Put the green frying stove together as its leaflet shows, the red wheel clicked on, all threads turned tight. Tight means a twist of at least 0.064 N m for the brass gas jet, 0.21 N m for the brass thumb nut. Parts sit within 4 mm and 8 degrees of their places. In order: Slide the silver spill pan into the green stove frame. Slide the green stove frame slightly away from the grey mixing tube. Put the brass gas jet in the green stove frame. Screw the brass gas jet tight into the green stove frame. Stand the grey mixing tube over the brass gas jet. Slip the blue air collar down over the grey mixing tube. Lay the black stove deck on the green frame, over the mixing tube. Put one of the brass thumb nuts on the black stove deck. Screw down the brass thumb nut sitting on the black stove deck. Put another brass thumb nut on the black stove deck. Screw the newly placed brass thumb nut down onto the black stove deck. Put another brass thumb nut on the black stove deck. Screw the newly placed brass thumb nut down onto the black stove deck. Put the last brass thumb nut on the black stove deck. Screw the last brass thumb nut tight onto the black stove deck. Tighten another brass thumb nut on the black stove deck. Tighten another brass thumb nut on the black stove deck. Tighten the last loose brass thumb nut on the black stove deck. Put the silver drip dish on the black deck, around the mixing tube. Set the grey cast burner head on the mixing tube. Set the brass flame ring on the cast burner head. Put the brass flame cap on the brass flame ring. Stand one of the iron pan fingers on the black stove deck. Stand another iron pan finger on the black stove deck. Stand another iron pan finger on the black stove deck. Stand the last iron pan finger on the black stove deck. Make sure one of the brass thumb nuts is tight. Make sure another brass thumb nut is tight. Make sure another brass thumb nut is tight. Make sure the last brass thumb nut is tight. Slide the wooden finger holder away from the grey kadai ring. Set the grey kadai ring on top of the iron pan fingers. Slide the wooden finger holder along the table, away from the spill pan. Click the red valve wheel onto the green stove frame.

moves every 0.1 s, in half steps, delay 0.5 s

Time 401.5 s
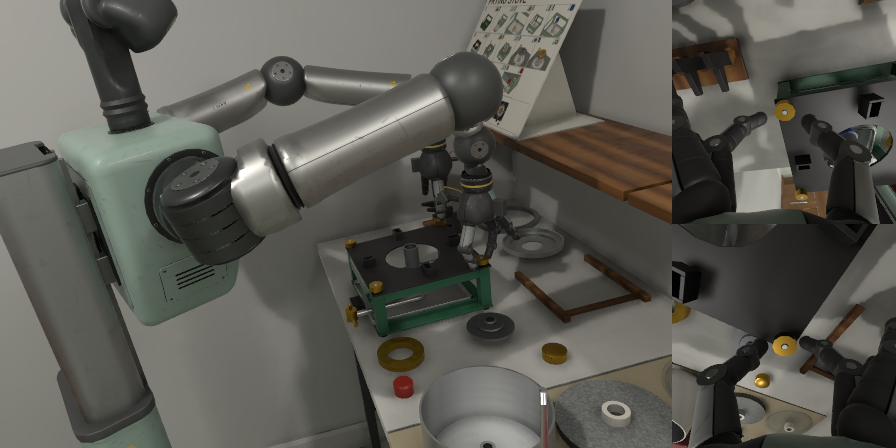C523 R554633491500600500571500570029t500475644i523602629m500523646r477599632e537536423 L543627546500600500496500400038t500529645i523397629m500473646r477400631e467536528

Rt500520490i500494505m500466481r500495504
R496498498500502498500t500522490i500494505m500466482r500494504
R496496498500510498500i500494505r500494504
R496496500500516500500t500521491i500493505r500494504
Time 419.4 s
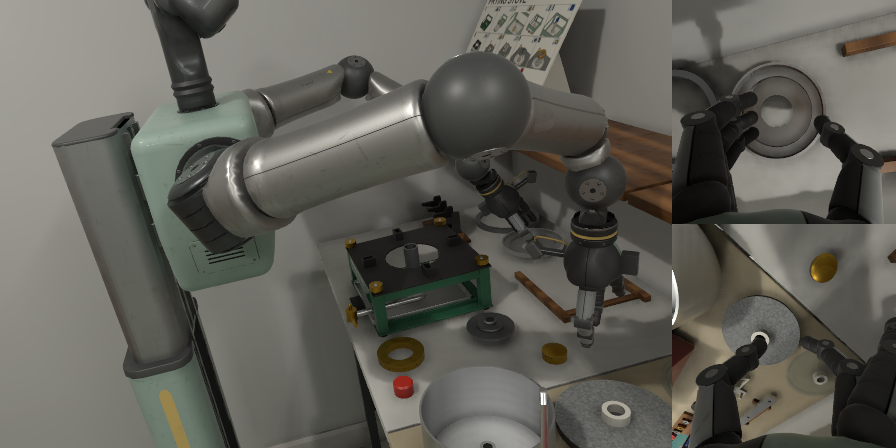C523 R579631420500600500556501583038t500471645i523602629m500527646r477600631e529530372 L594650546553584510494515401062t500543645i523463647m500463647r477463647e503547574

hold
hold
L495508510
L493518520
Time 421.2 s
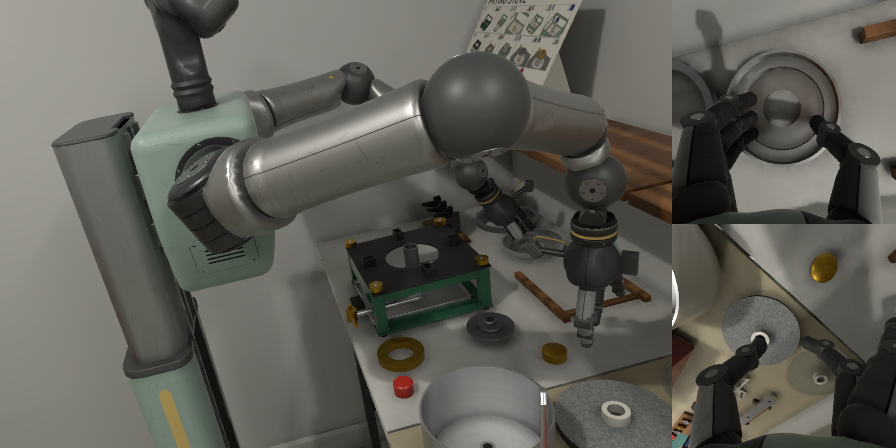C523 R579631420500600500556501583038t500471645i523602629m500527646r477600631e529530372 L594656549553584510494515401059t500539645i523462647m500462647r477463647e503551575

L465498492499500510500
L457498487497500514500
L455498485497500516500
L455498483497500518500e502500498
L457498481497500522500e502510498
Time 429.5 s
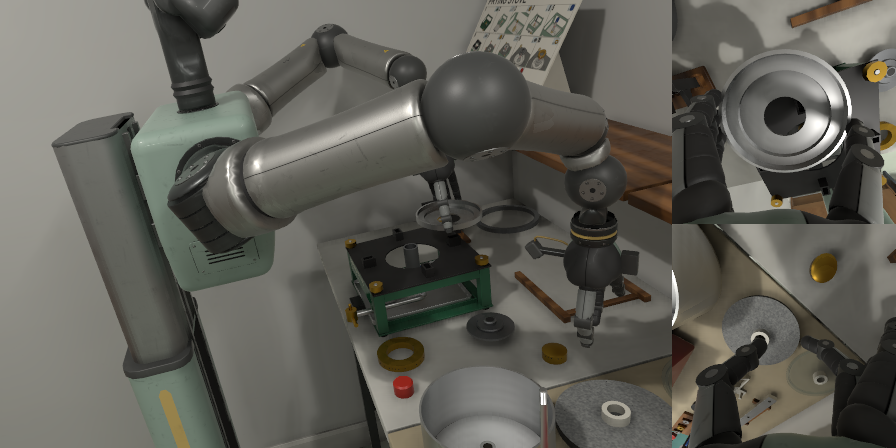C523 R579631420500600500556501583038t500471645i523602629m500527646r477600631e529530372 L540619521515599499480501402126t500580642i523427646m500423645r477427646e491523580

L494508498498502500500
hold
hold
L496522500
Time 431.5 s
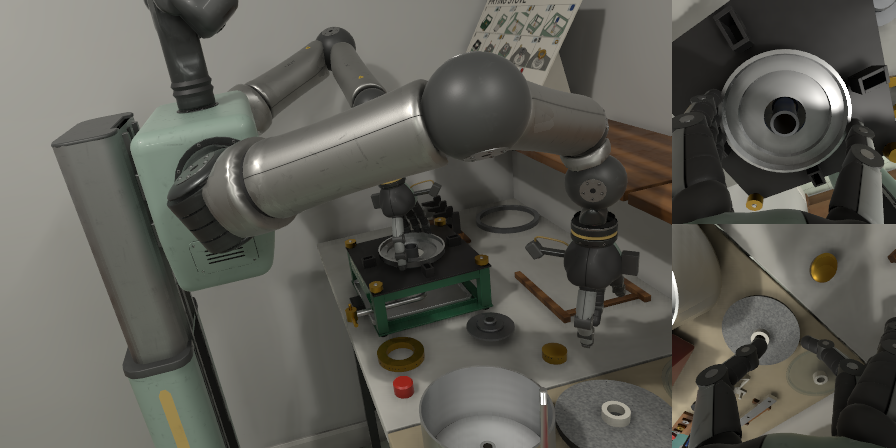C523 R579631420500600500556501583038t500471645i523602629m500527646r477600631e529530372 L522633512514599496467501406126t500580642i523427646m500423645r477427646e495530580

hold
hold
hold
hold
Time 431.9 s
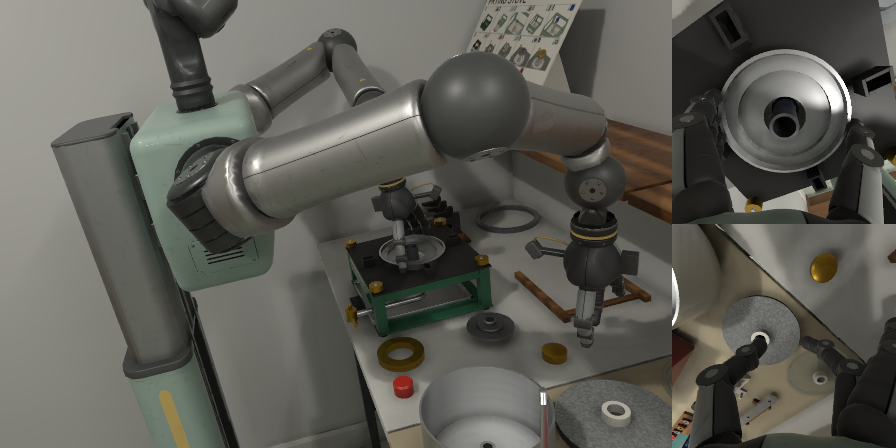C523 R579631420500600500556501583038t500471645i523602629m500527646r477600631e529530372 L522634512514599497467501406126t500580642i523427646m500423645r477427646e496531579

Lt500483507m500509504
Lt500492503i500503501m500504502r500505502
Lt500500499i500499500m500501500r500500501
Lt500501499m500500499r500499500
Li500499500m500499499
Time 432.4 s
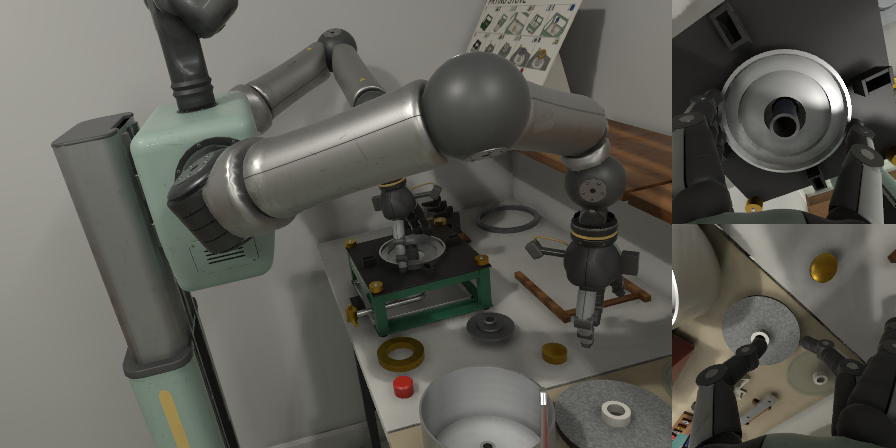C523 R579631420500600500556501583038t500471645i523602629m500527646r477600631e529530372 L522634512514599496467501406126t500580642i523427646m500423645r477427646e496531579

Lt500501500i500499500r500499500
Lt500501499i500498499m500498499r500498500
Lt500504497i500495497m500495497r500494498
Lt500506496i500491494m500491494r500489494
Lt500505497i500491494m500492495r500491494
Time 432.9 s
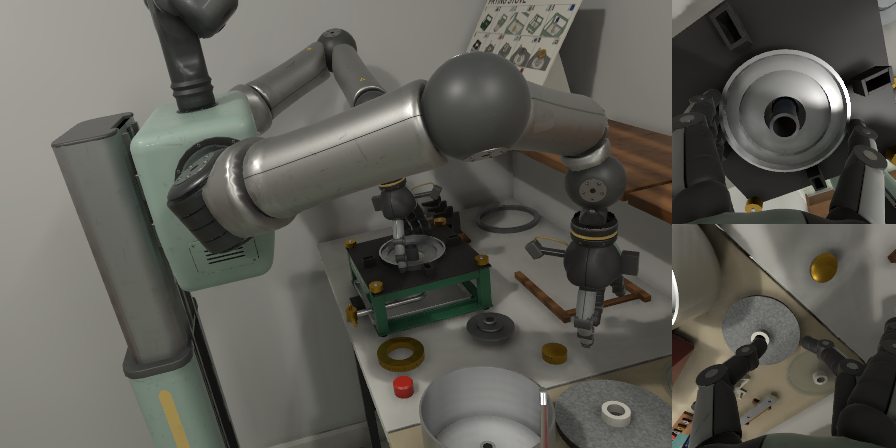C523 R579631420500600500556501583038t500471645i523602629m500527646r477600631e529530372 L522634512514599496467501406126t500582641i523425646m500422644r477426646e496531579

Li500494496m500495497r500494496
Lt500501500m500499500
Lm500501501
L496486500
L496462500
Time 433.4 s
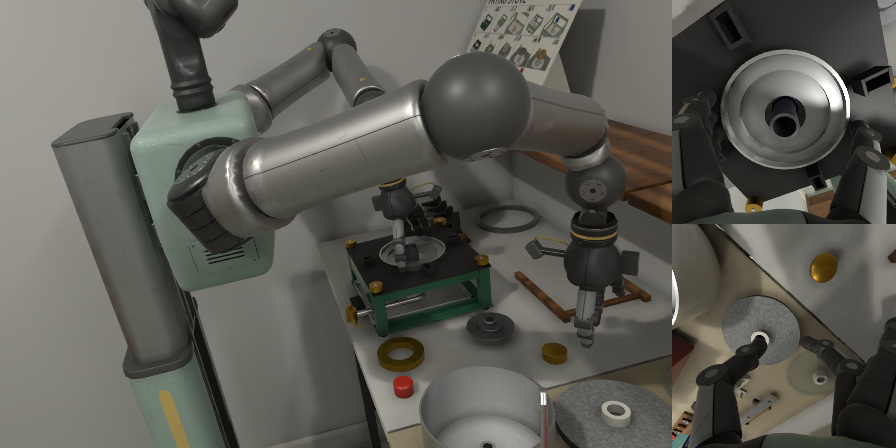C523 R579631420500600500556501583038t500471645i523602629m500527646r477600631e529530372 L522634512514599496467501406126t500585639i523419643m500416641r477419643e495531579

L498462500500500498500
L498480500
hold
L498500500
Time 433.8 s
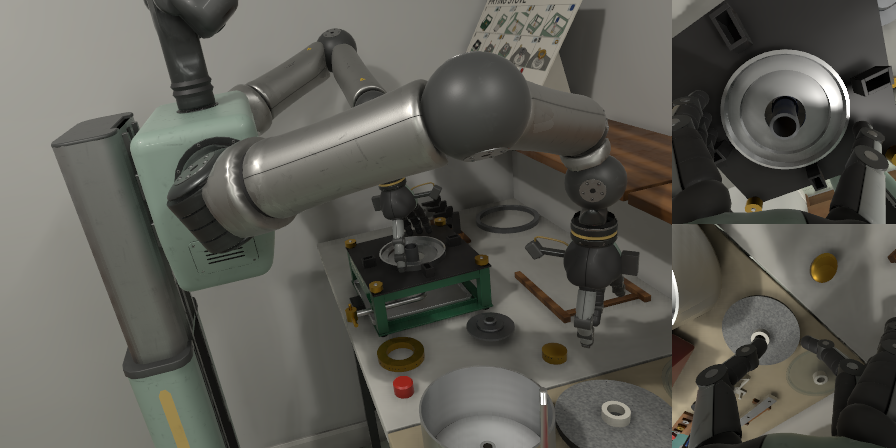C523 R579631420500600500556501583038t500471645i523602629m500527646r477600631e529530372 L521633512514599496467501406126t500587638i523415640m500414639r477415640e495530580

hold
hold
Rt500498501m500501501
Rt500486503m500514502
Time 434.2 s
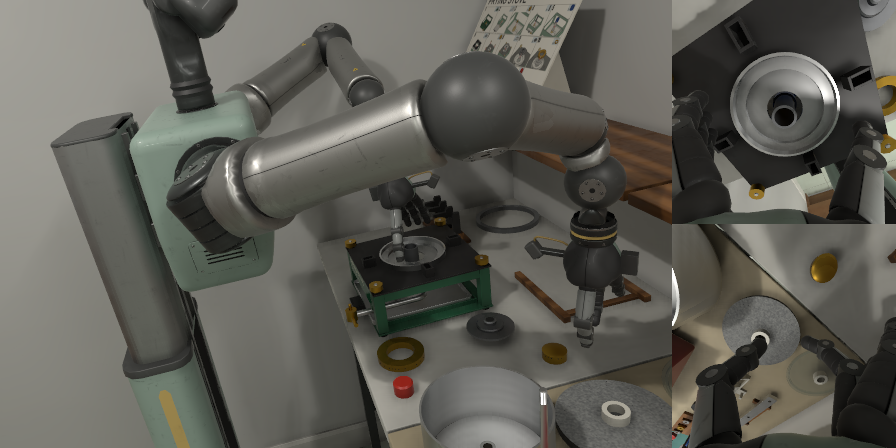C523 R578631420500600500556501583038t500471645i523602629m500527646r477600631e529530372 L521628512515599496467501406126t500587638i523415640m500414640r477415640e493527580

Rt500459500m500535501
Rt500439488i500500499m500558491r500502497
Rt500439480m500555486r500503497
Rt500456478m500539484
Rt500475484m500524486
Rm500514490
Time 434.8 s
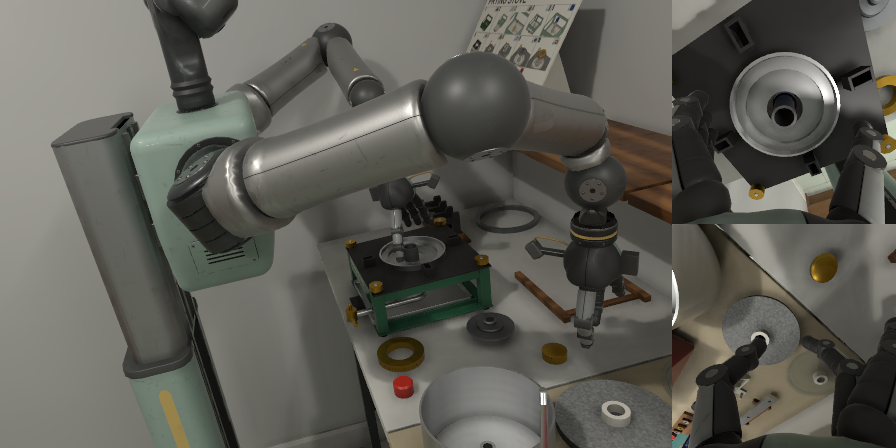C523 R579631420500600500556501583049t500466646i523602629m500533648r477600631e529530372 L521628512514599496467501406126t500587638i523415640m500414640r477415640e493527580

hold
Rt500494495
hold
R494500506502500502500t500502502i500497502m500497502r500500499 L496496494500502500500
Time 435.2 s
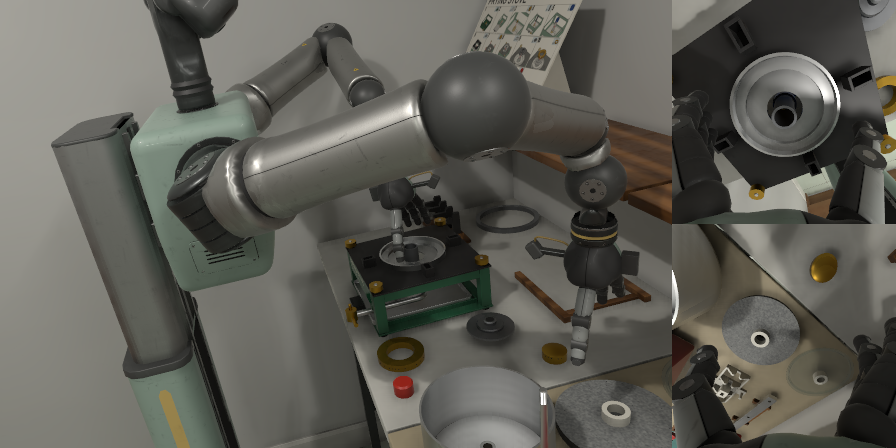C523 R579631420500600500556501583126t500409634i523602629m500589638r477600632e529530372 L521628512514599496467501406126t500587638i523415640m500414640r477415640e493527580

R480502527506502506500t500507505i500493504m500493504r500496501 L482490473502504502500
R465506550511502511500t500510508i500490506m500490506r500492503 L466484448504506504500
R457512569517502515500t500512509i500489507m500489507r500491504 L449486429505506508500
R449518584521504517500t500511509i500489508m500489508r500493503 L436488418501502510500
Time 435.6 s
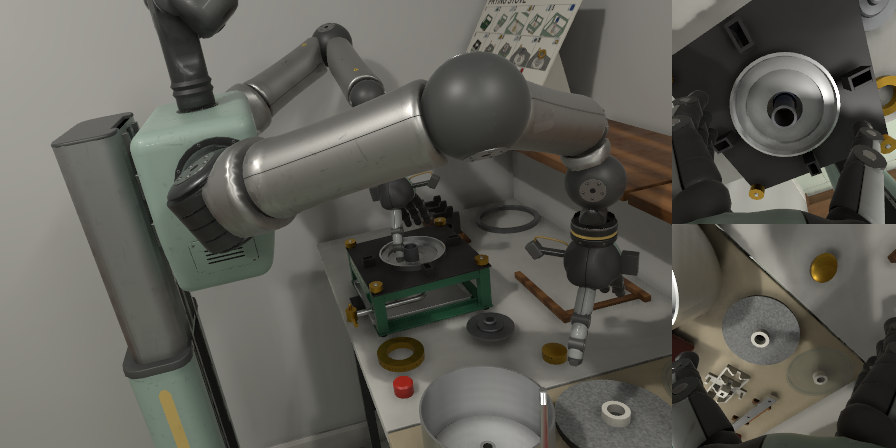C523 R579631420500600500556501583126t500398626i523601629m500602629r477600631e529530372 L521628512514599496467501406126t500587638i523415640m500414640r477415640e493527580

R448518588521504517500t500511509i500489508m500489508r500493505e515526517 L428488417501498510500e539482417
R446516590521502519500t500511508i500489508m500489508r500491506e515526519 L425486421501496508500e532478410
R446514590523504518500t500512507i500488507m500488507r500489507e515536519 L425484423503496508500
R448520588521504519500t500512506i500488505m500488505r500488507e515540513 L429484429503496510500
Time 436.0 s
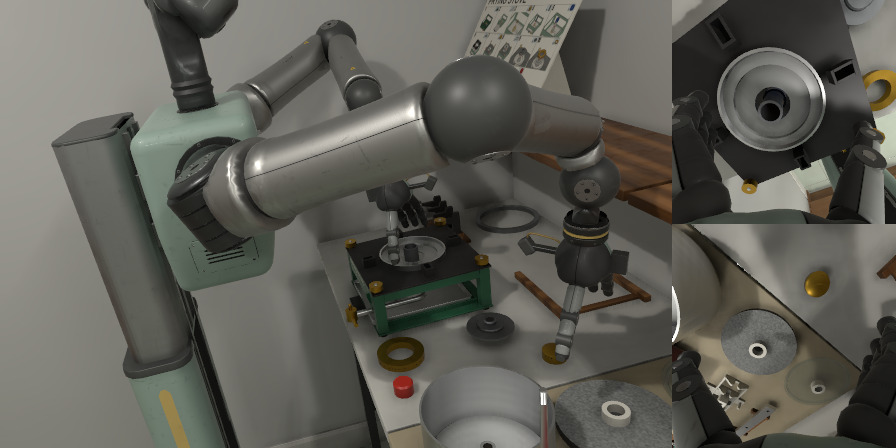C523 R573632428493600506557499582126t500404631i523594634m500594634r477593635e531533374 L517626504512599497464502407126t500587638i523415640m500414640r477415640e500524570

R451528583523502518500t500513504i500487503m500487503r500488505 L442488440501498508500
R455534577523502518500t500509502i500488501m500488501r500488503 L457490457500498506500
R469540552517502513500i500490500m500490500r500490501 L479494479
R482542527511500509500t500501501i500496500m500495500r500490501
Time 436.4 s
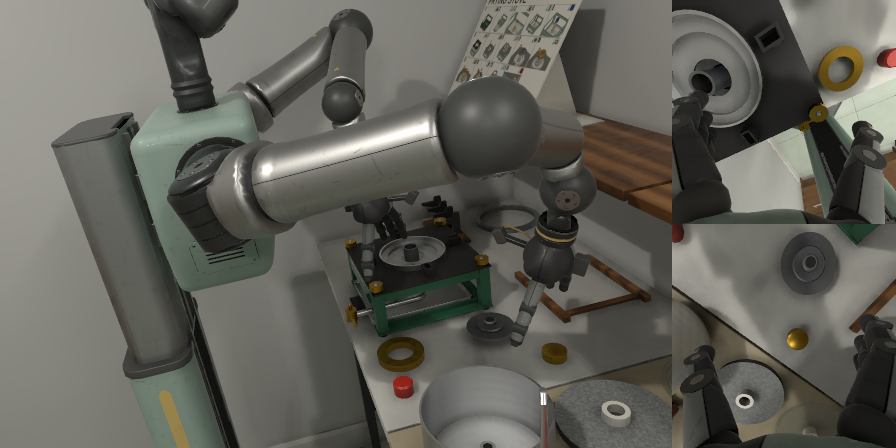C523 R563636445482596519559495581126t500414639i523583642m500584641r477586639e533537376 L503623488506600498465500406126t500587638i523415640m500414640r477415640e506520555

R493524511506500504500t500501500i500495500m500495500r500495500
Rt500504500i500496500m500496500r500495500 L498498502
R498498500t500508500r500495500
Rt500508500
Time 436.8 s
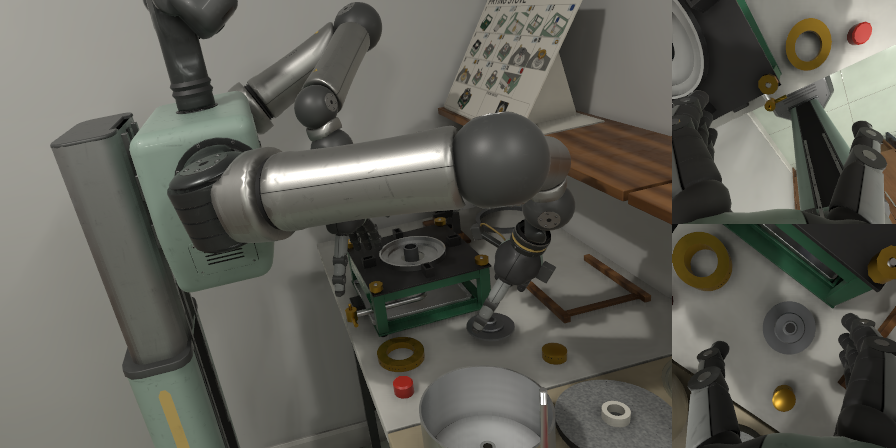C523 R551643465468587537562490578120t500429645i523566647m500566647r477570646e536550380 L490620474500600500467500406126t500587638i523415640m500414640r477415640e509518537

Rt500507502i500496501m500495501r500496501
Rt500500499i500499500m500499500r500499500
Rt500502499
Rt500504500i500498500m500499500r500498500
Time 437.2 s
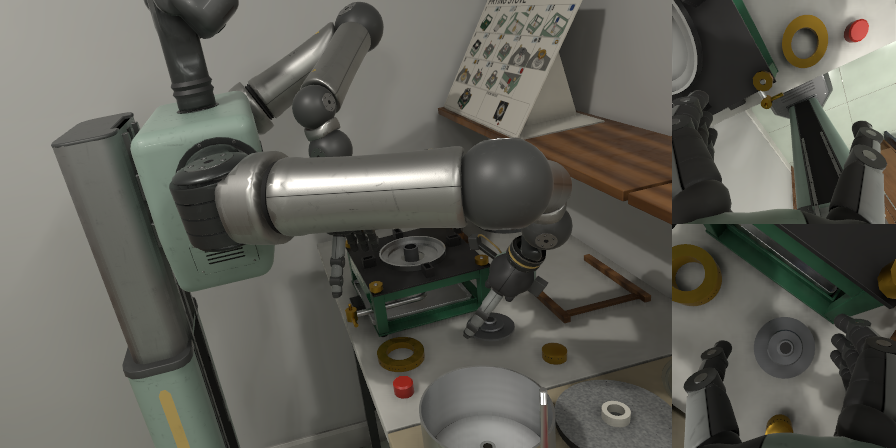C523 R550648467465585540562489577112t500431645i523560647m500560646r477562647e536553380 L490620474500600500467500406126t500587638i523415640m500414640r477415640e510518537

Rt500513502i500494501m500494501r500493501
Rt500502500i500501500m500501500r500501500
Rr500502500
hold
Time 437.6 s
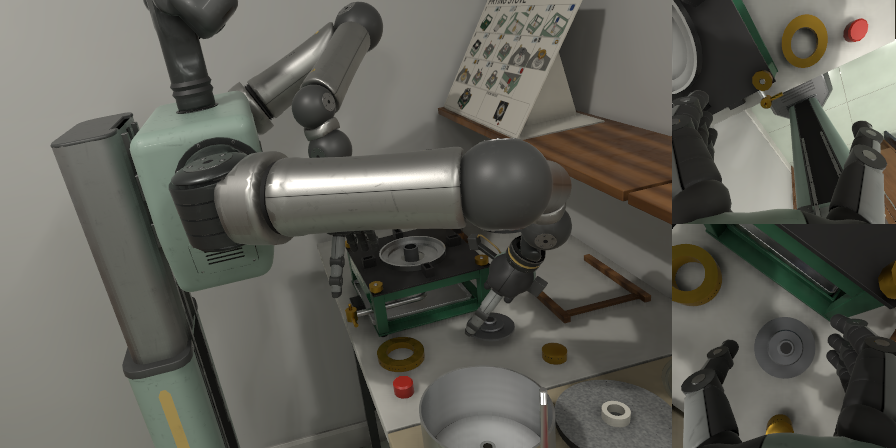C523 R550648467465585540562489577103t500437646i523558647m500558647r477559647e536553380 L490620474500600500467500406126t500587638i523415640m500414640r477415640e509518538

R496504506t500497499
R493510511
R493520509
R496528502
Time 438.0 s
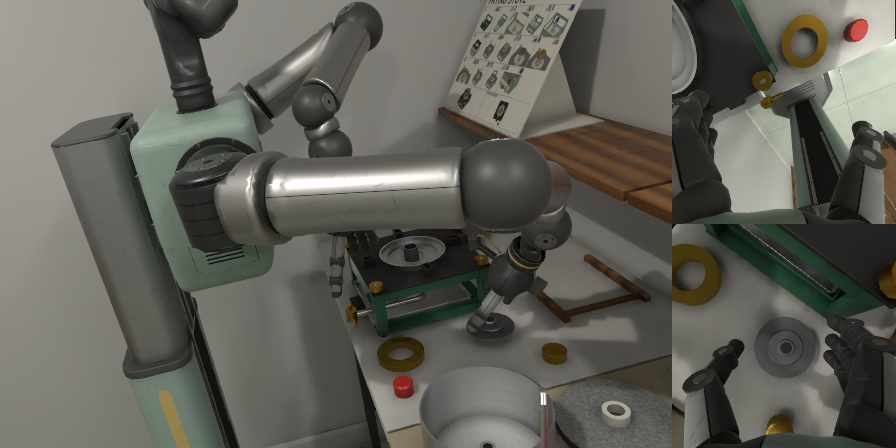C523 R550648467465585540562489577097t500442646i523557647m500557647r477557647e536553380 L490620474500600500467500406126t500587638i523415640m500414640r477415640e509518538

R498530500
R498524500e503512510
R498514500e503506508
Re502500506
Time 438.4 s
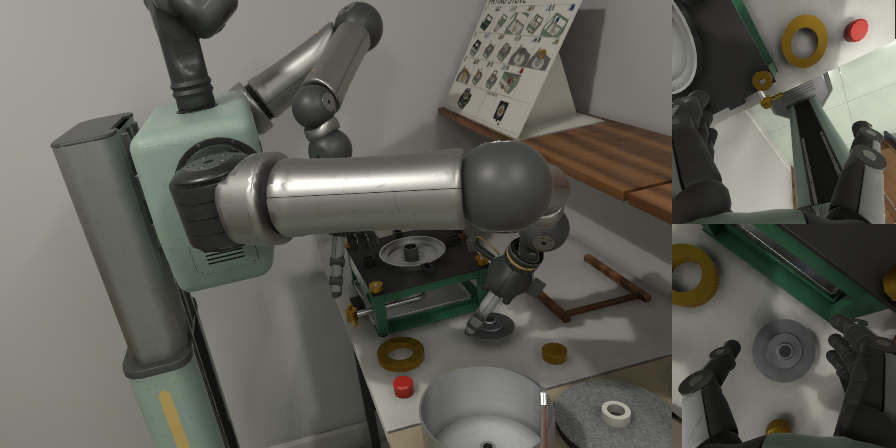C523 R549649469465585540562489577101t500440645i523559647m500559647r477559647e537554381 L490620474500600500467500406126t500587638i523415640m500414640r477415640e509518538

hold
hold
Rt500503500i500499500m500499500
Rt500506500i500496500m500495500r500496500
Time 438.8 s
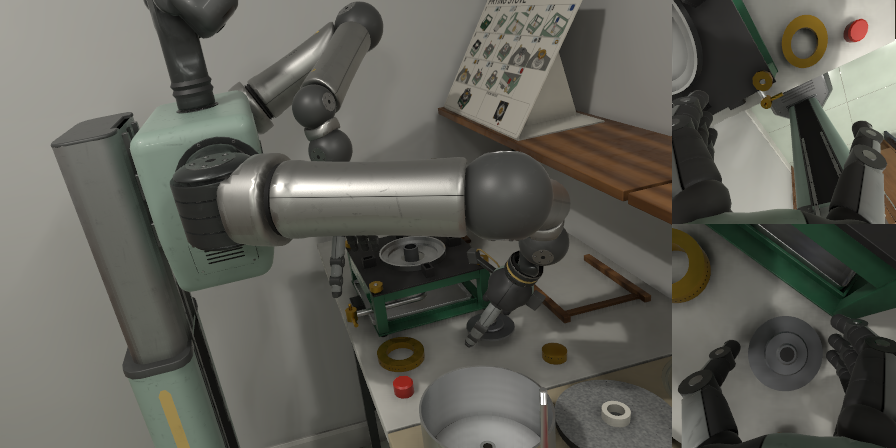C523 R549656468465585540562489577101t500439645i523559647m500559647r477559647e537558383 L490620474500600500467500406126t500587638i523415640m500414640r477415640e510518538

Rt500509500i500492500m500492500r500493500
Rt500511500i500490500m500489500r500490500
Ri500489500m500489500r500489500
Rt500506500i500496500m500495500r500490500
Rt500497500i500495500m500495500r500502500
Rt500498500i500499500m500499500r500499500
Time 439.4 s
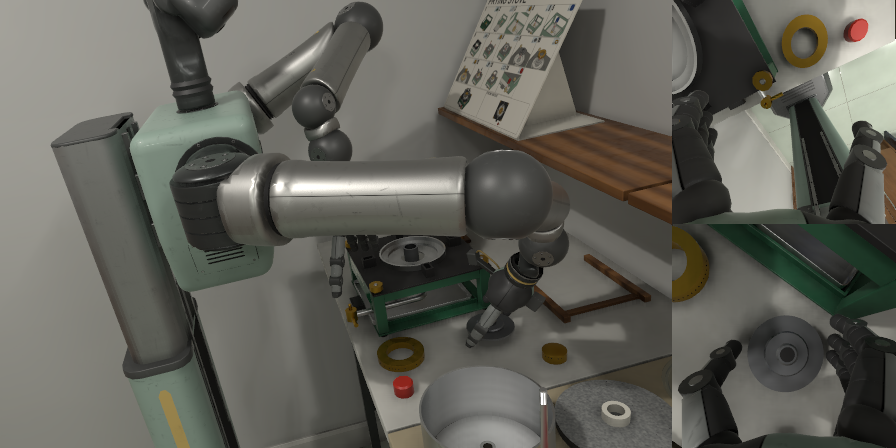C523 R549656468465585540562489577093t500444645i523555647m500555647r477556647e537557383 L490620474500600500467500406126t500587638i523415640m500414640r477415640e510518538

Rt500509500i500494500m500493500r500494500
Rt500523498i500487499m500487499r500485499
Rt500527497i500485498m500485498r500483499
Rt500526497i500487499m500485499r500481499
Rt500523498
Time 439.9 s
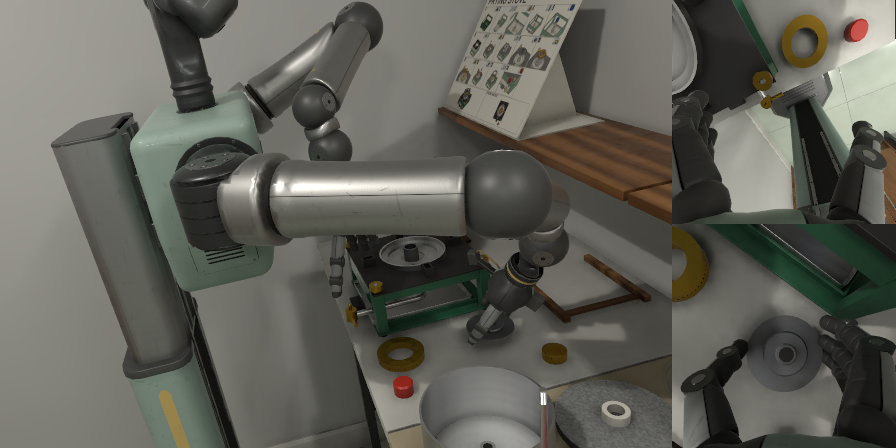C523 R549656469465585540562489577080t500448645i523546647m500545647r477551647e537557383 L490620474500600500467500406126t500587638i523415640m500414640r477415640e510518538

R498498502t500518498i500499500m500487499r500484499
Rt500514499i500503500m500489499r500486499
Rt500511500i500505501m500491499r500488500
Rt500509500i500505501m500492499r500489500
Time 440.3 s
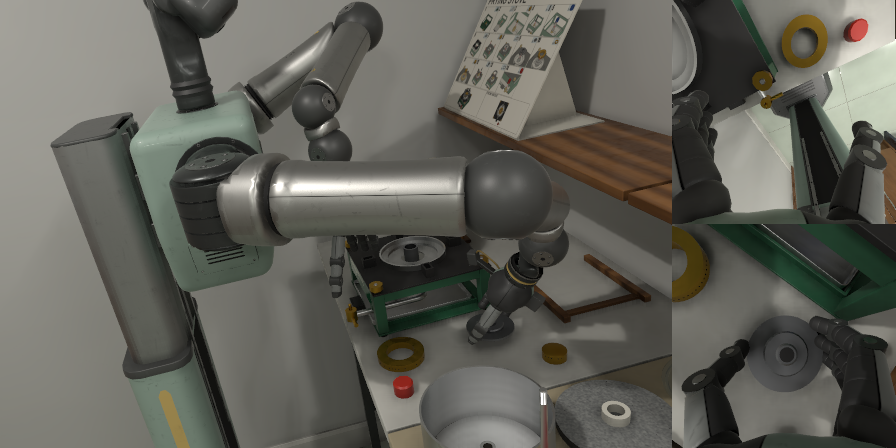C523 R549656468465585540562489577073t500452645i523532645m500543647r477550647e537557383 L490620474500600500467500406126t500587638i523415640m500414640r477415640e510518538

R498494502t500507500i500505500m500493499r500490500
R496466502498496500500t500507500i500503500
R494428502498492500500m500494500
R492396505496486500500t500508500r500490500
R487380513494480500500t500509500e502422528
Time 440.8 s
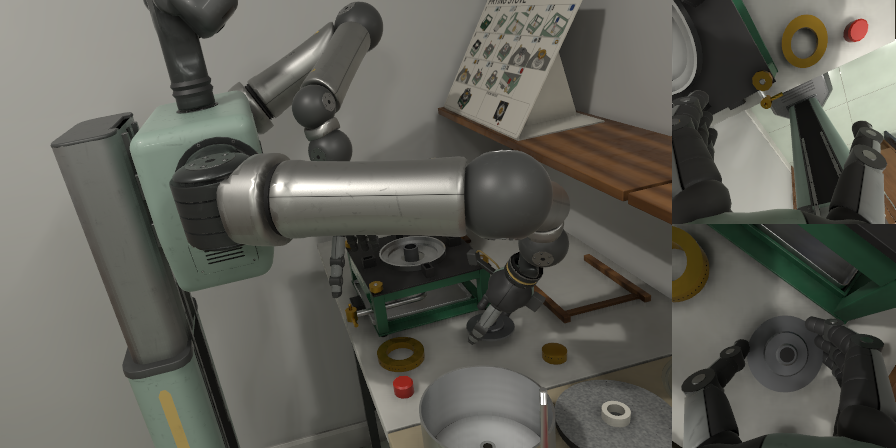C523 R549656468466585540562489577074t500451645i523533646m500543647r477550646e537557383 L490620474500600500467500406126t500587638i523415640m500414640r477415640e510518538

R482382531494474500500e505422550
R477394550494472500500e507430570
R473408574496468500500e506438594
R468422594498466500500e504446614
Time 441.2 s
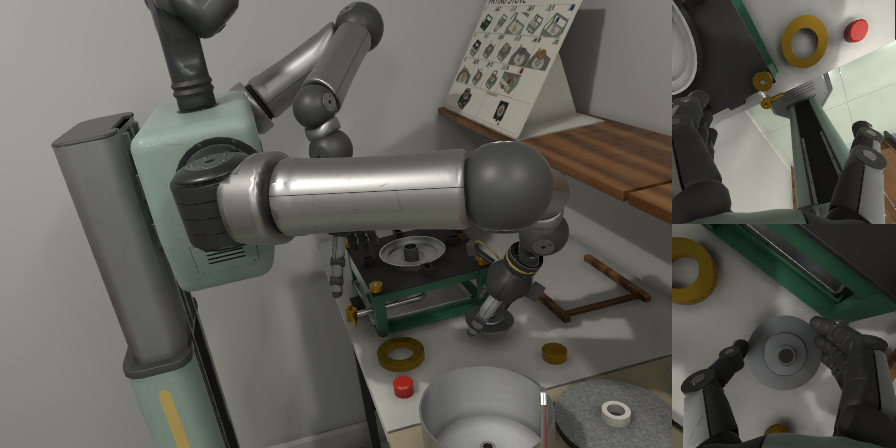C523 R549649469464585538560490579074t500450645i523536646m500542647r477550647e537553382 L490620474500600500467500406126t500587638i523415640m500414640r477415640e510518538

R465434605502464500500e496454627
R465442609504462500500e485458635
R465454611504460502500e472464646
R465466609504460502500
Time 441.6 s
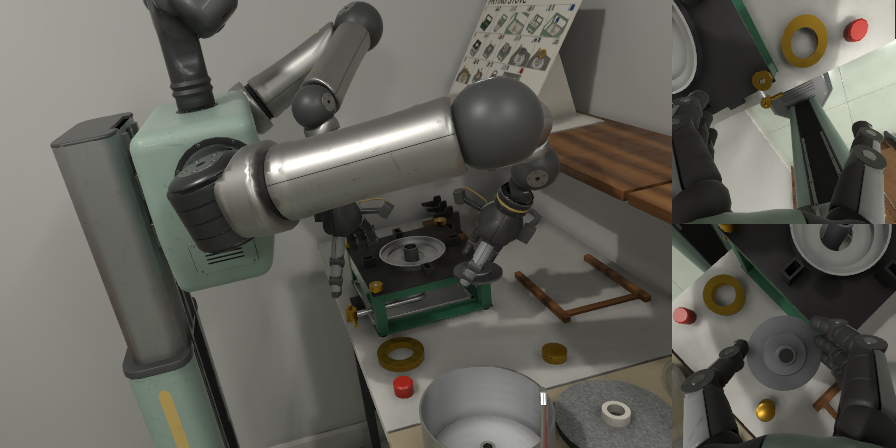C523 R545622476458587526542493590074t500450645i523537646m500542647r477549647e538534396 L490620474500600500467500406126t500587638i523415640m500414640r477415640e510518538

R472494584506464502500
R481522551506470504500
R491522521504484502500
R498506502502496500500
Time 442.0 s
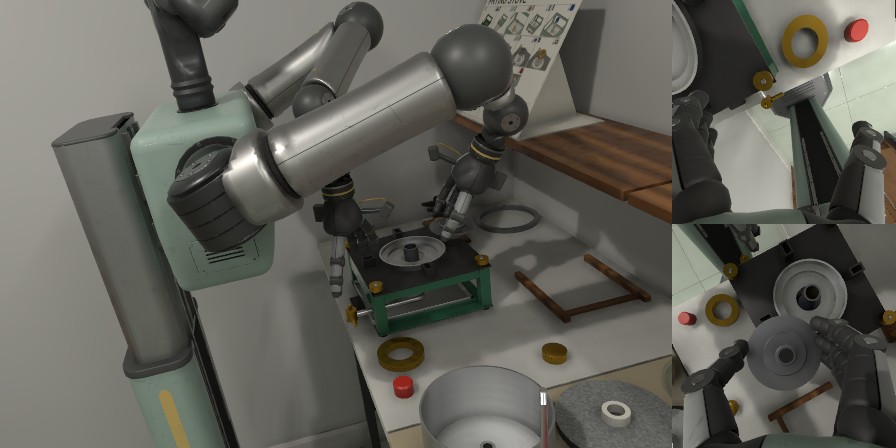C523 R537609498452586514515492599074t500450645i523537646m500542647r477549647e534524425 L490620474500600500467500406126t500587638i523415640m500414640r477415640e510518537

hold
R498496496
hold
hold
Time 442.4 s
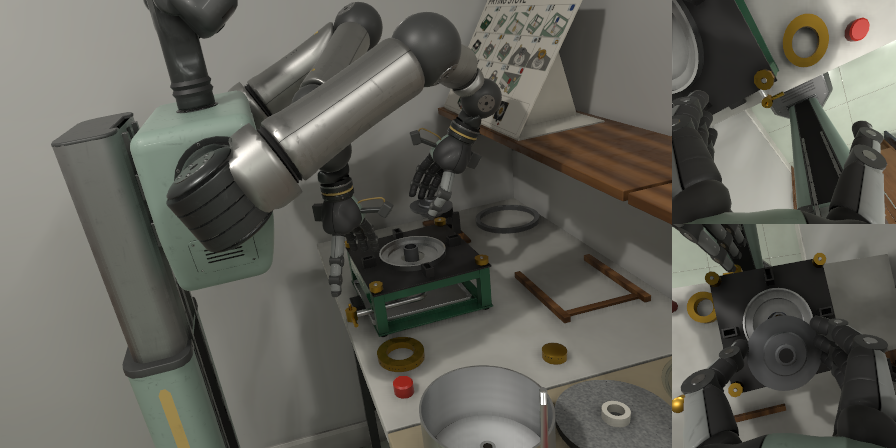C523 R532610515447585504490489599074t500450645i523537646m500542647r477549647e528525446 L490620474500600500467500406126t500587638i523415640m500414640r477415640e509518538

R498498498
R498500496
hold
hold
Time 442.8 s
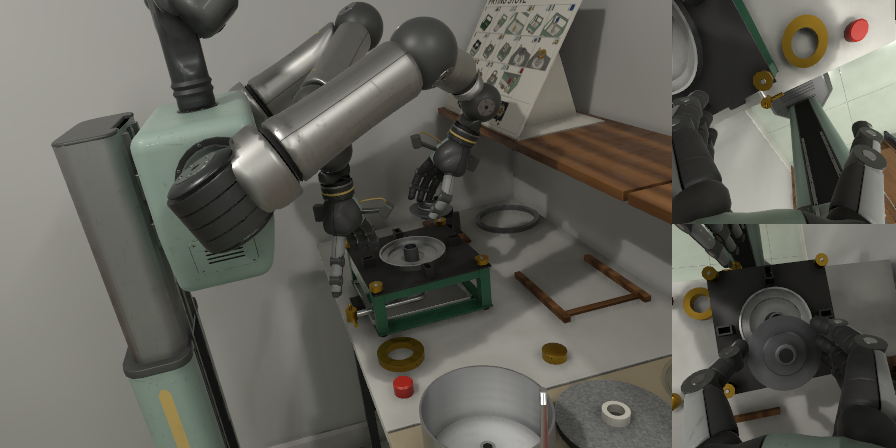C523 R532610514447585504490489599074t500450645i523537646m500542647r477549647e528525446 L490620474500600500467500406126t500587638i523415640m500414640r477415640e510518538

hold
R482514493
R465532490502500500500
R455542487504500498500
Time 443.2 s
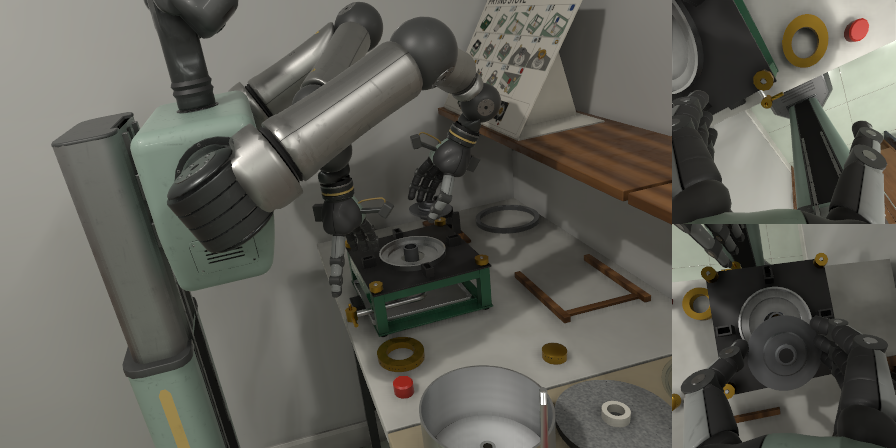C523 R532610514447585504490489599074t500450645i523537646m500542647r477549647e528525445 L490620474500600500467500406126t500587638i523415640m500414640r477415640e510518538

R453542487506500498500
R457538489
R465530492504500500500
R478514495
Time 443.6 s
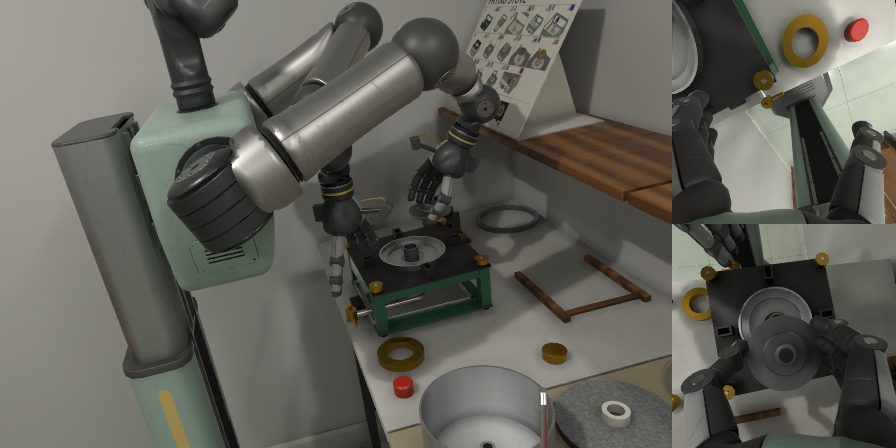C523 R531612514447585504490489599074t500450645i523537646m500542647r477549647e529526444 L490620474500600500467500406126t500587638i523415640m500414640r477415640e510518538

hold
hold
R500498500
hold
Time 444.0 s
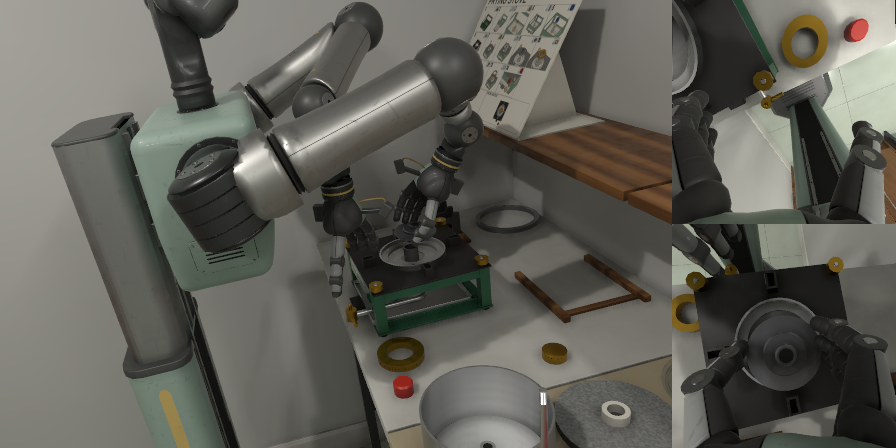C523 R521622511448585507490486598074t500450645i523537646m500542647r477549647e535535435 L490620474500600500467500406126t500587638i523415640m500414640r477415640e510518538

R500498500
R500498502
hold
R498500498
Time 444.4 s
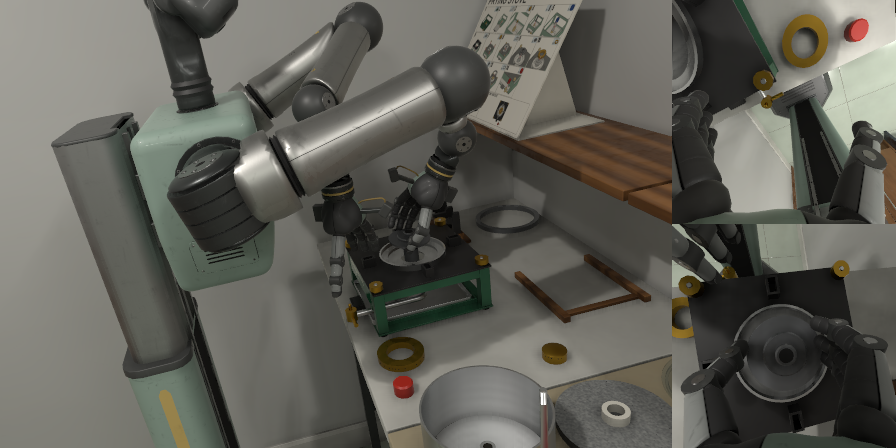C523 R519623511448585508490485598074t500450645i523537646m500542647r477549647e536535434 L490620474500600500467500406126t500587638i523415640m500414640r477415640e510518538

R498502498
hold
R498500498
R498500498
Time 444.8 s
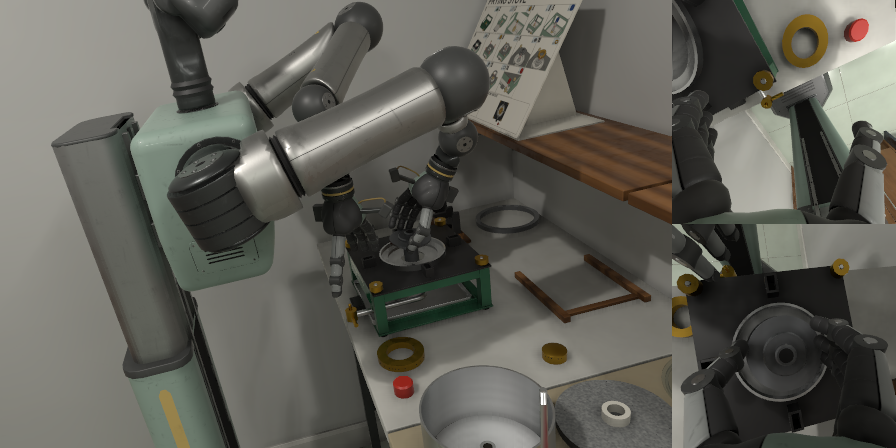C523 R519624512448585508490485598074t500450645i523537646m500542647r477549647e536536435 L490620474500600500467500406126t500587638i523415640m500414640r477415640e510518538

R498500498
R498500500
R498500500
R498500498
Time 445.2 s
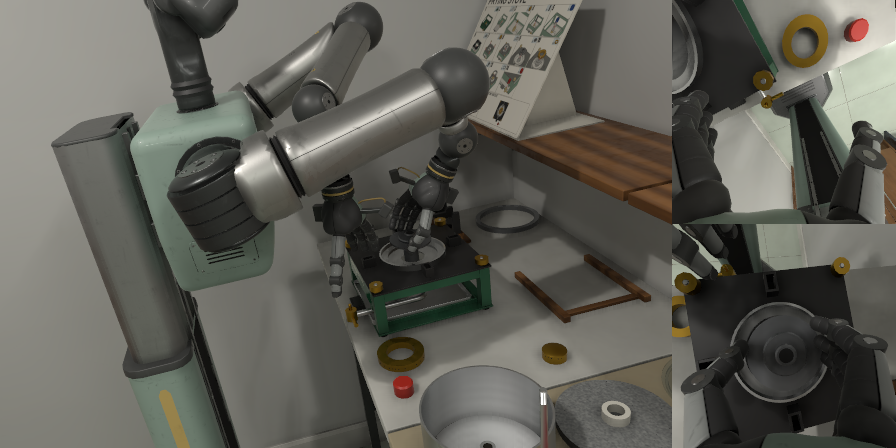C523 R519625512448585508490485598074t500450645i523537646m500542647r477549647e536536435 L490620474500600500467500406126t500587638i523415640m500414640r477415640e510518538

R498504498
R498506498
R498508498
R498506498
